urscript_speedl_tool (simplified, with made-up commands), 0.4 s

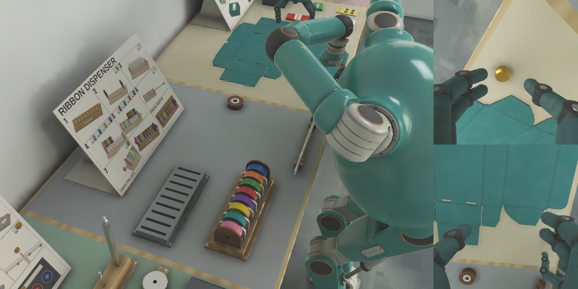R 263 760 1437, 4 98 17, 97 0 -22, 87, tips 0 -53 146, 12 52 147, -12 51 147. L 370 908 1281, 0 98 18, -98 3 -20, 45, tips 0 32 145, 12 -30 146, -12 -31 147. Base. Camera 1750, 0 68 73, 100 1 0

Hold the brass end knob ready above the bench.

right: speedl(in_tool([0.000, 0.000, 0.000, 0.00, 0.00, 0.00]), a=5)
right: rq_move(79)
right: set_thumb([0.000, 0.000, 0.000])
right: set_index([0.000, 0.000, 0.000])
right: set_middle([0.000, 0.000, 0.000])
left: speedl(in_tool([-0.010, -0.009, 0.003, 0.00, 0.00, 0.00]), a=5)
left: rq_move(163)
left: set_thumb([0.000, 0.000, 0.000])
left: set_index([0.000, 0.000, 0.000])
left: set_middle([0.000, 0.000, 0.000])
set_base([0.000, 0.000, 0.000])
